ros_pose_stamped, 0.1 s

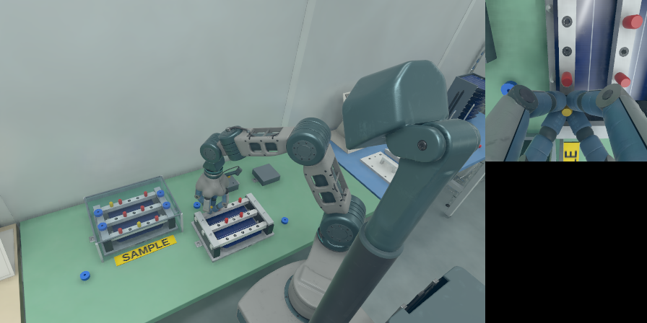R 486 98 91, 0 1 -100, -69 73 1, 7, tips 0 -12 158, 13 0 157, 0 14 158, -13 0 158. Base. Camera -150 453 921, 62 -45 -64, -52 -85 10
pose: {position: {x: 0.4860, y: 0.0977, z: 0.0909}, orientation: {x: -0.370, y: 0.929, z: 0.008, w: 0.001}}
gripper: {position: 0.0074}
thumb: {thumb_x: 0.0000, thumb_y: -0.0124, thumb_z: 0.1576}
index: {index_x: 0.0135, index_y: 0.0000, index_z: 0.1572}
middle: {middle_x: 0.0000, middle_y: 0.0141, middle_z: 0.1575}
ring: {ring_x: -0.0133, ring_y: 0.0000, ring_z: 0.1575}
base: {forward: 0.0000, left: 0.0000, turn_left: 0.000}

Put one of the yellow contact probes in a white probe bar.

pose: {position: {x: 0.4858, y: 0.0976, z: 0.0812}, orientation: {x: -0.369, y: 0.929, z: 0.008, w: 0.001}}
gripper: {position: 0.0000}
thumb: {thumb_x: 0.0000, thumb_y: -0.0070, thumb_z: 0.1549}
index: {index_x: 0.0058, index_y: 0.0000, index_z: 0.1529}
middle: {middle_x: 0.0000, middle_y: 0.0060, middle_z: 0.1535}
ring: {ring_x: -0.0050, ring_y: 0.0000, ring_z: 0.1531}
